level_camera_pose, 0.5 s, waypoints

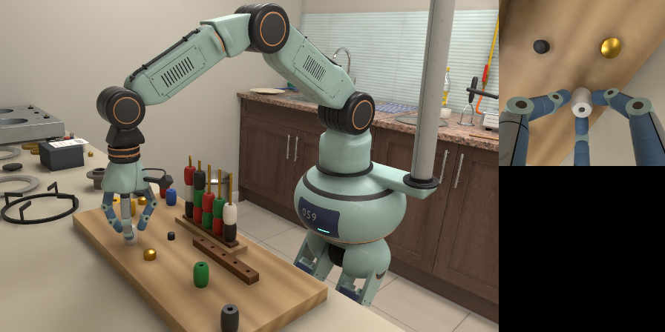R -233 384 727, 1 100 0, -74 1 -67, 30, tips 0 -24 146, 19 11 146, -20 12 146. Base. Camera 450, 1 31 95, 100 -4 0
R442596432501600500426501433030t500500500i500500500m500500500 B500500500

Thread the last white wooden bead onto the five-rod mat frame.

R442596432501600500426501433010t500506499i493496499m508496498
